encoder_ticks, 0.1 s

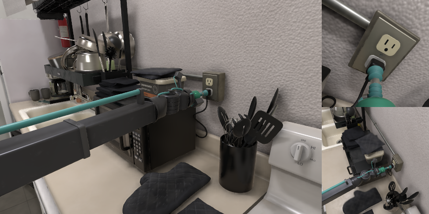R joints 66 91 189 210 -83 -9 39, 453 -988 1206, 26 -96 0, -69 -19 70, 0. Torso joints 685. Camera -234 -493 1403, 88 -38 -29, -41 -91 -4
2802,3086,189,210,1105,1951,2487,0,685

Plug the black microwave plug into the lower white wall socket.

2805,3086,198,219,1103,1953,2490,0,685
